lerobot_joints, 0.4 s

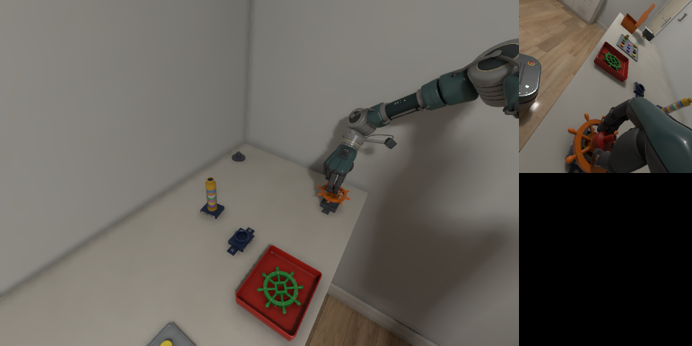R joints 29 104 -81 72 -12 63 56, 241 -597 83, 0 0 -100, 59 81 0, 22, tips 15 28 124, 24 64 126, 6 66 125, -10 43 56, -22 42 51. Torso joints 703. Base. Camera 493 10 567, 1 -80 -60, -100 -6 7
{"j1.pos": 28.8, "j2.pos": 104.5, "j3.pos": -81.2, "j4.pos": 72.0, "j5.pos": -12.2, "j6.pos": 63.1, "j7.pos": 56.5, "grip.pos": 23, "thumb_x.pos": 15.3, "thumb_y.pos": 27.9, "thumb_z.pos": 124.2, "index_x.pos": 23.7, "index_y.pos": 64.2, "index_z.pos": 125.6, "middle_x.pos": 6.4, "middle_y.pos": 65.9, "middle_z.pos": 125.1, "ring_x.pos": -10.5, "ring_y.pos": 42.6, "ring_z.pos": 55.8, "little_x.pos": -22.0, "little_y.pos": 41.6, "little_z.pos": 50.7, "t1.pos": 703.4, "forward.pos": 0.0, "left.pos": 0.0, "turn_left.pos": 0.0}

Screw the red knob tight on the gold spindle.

{"j1.pos": 28.7, "j2.pos": 103.6, "j3.pos": -80.3, "j4.pos": 70.8, "j5.pos": -13.8, "j6.pos": 65.4, "j7.pos": 54.8, "grip.pos": 28, "thumb_x.pos": 15.4, "thumb_y.pos": 25.3, "thumb_z.pos": 124.2, "index_x.pos": 24.1, "index_y.pos": 66.7, "index_z.pos": 125.1, "middle_x.pos": 6.4, "middle_y.pos": 68.5, "middle_z.pos": 125.2, "ring_x.pos": -10.7, "ring_y.pos": 42.8, "ring_z.pos": 55.4, "little_x.pos": -21.6, "little_y.pos": 41.5, "little_z.pos": 50.7, "t1.pos": 703.4, "forward.pos": 0.0, "left.pos": 0.0, "turn_left.pos": 0.0}
